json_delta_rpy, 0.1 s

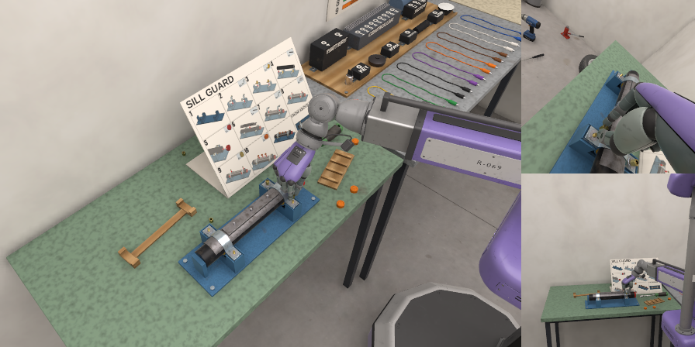R 578 275 105, 0 0 -100, 5 100 0, 0, tips 15 42 122, 16 63 122, 7 33 71, -8 29 64, -17 31 56. Base. Camera 198 811 929, 45 -48 -75, -75 -66 -2

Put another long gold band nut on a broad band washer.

{"arm": {"position": {"x": -0.2, "y": -0.9, "z": -2.2}}}
